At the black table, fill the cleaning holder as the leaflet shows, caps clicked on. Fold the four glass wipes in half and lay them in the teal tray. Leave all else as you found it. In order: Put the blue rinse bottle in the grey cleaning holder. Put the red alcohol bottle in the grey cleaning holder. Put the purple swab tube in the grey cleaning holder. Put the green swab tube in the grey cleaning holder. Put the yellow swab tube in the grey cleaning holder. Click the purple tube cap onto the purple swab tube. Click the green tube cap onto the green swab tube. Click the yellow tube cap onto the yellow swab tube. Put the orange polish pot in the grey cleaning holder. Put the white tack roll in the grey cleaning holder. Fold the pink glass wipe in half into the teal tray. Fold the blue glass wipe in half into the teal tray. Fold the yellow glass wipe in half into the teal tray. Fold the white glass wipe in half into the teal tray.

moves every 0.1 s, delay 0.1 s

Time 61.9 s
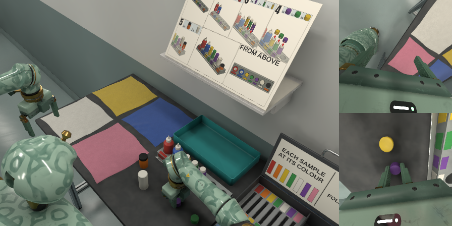C541 R511737397500600500573500568026e552682338 L387685445501600499546500589110e322652421

R499495499
R499489499
R500480499
R500471499
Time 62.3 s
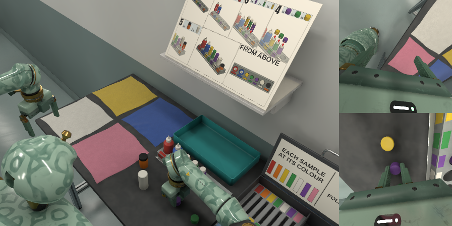C541 R511732397500600500573499568026e552680338 L387685445500600499546500589110e322652421

R499464499
R500460500
R501459501
R505462504
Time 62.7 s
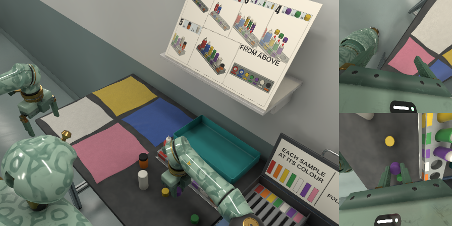C541 R511716397500600501573499568026e552670338 L387685445500600499546500589110e322652421

R515474514
R525487523
R530494527
R531496528
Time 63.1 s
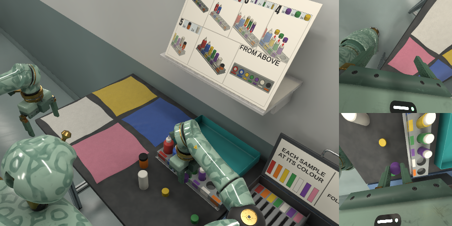C541 R521708406500600499573501568026e550665341 L387685445500600499546500589110e322652421

R531497528
R530499527
R524506522
R518513516
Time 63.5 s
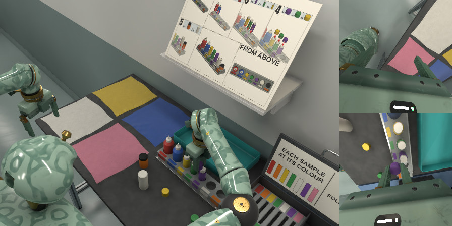C541 R533708418500600499573501568026e546663348 L387685445500600500546500589110e322652421

R509515508
R503512502
R500505500
hold
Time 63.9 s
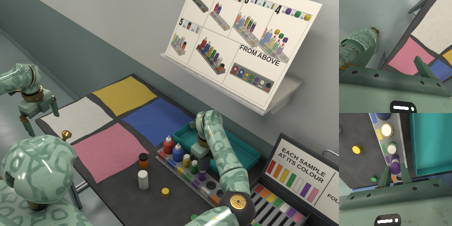C541 R535713420501600500573500568026e546665349 L387685445500600499546500589110e322652421

hold
R500501500
R500503500
R500504499
R500505499
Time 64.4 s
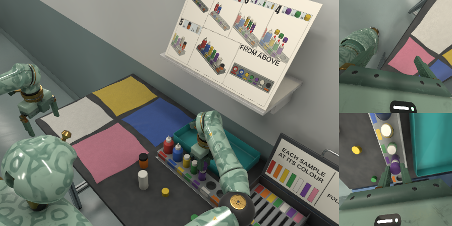C541 R535714420501600500573500568026e546666349 L387685445501600499546500589110e322652421

R500505500
R500505500
R499504499
R499503499
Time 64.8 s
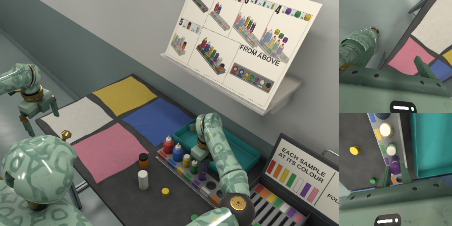C541 R535716420501600500573500568026e546667349 L387685445501600499546500589110e322652421

hold
hold
hold
R500500499
R500501500
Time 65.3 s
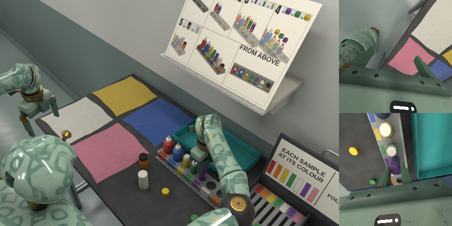C541 R535717420501600500573500568026e546668349 L387685445501600499546500589110e322652421

R500502500
R500504499
R500505499
R500506499
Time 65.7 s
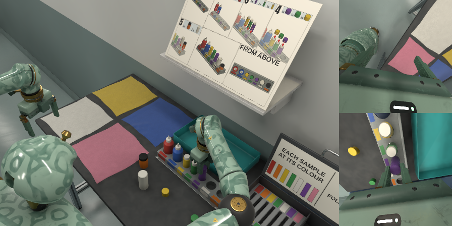C541 R535718420501600500573499568026e546669349 L387685445501600499546500589110e322652421

R500508500500500500500
R500510500
R501510499
R501511499
